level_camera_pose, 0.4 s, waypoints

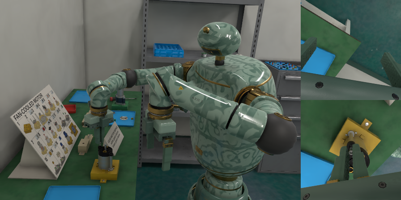R -184 536 992, 0 100 1, 70 -1 71, 8. L 40 403 675, 0 100 0, 34 0 -94, 110. Base. Camera 672, 2 33 94, 100 -5 0
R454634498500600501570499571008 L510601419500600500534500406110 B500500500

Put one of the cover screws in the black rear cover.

R454636498500600501569499572005
